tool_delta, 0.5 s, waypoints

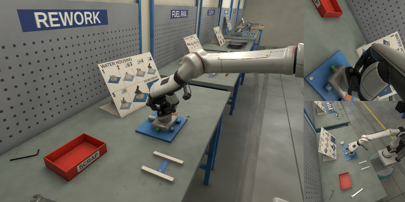R 51 417 773, 11 93 34, -95 0 31, 2, tips 23 50 154, 26 85 156, 9 61 106, -14 57 94, -30 55 85. Base. Camera 1396, 0 43 90, 100 0 0

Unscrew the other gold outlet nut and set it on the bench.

R523513491501501500501t502499500i500499500m500500500r500500499l500500500 B500500500
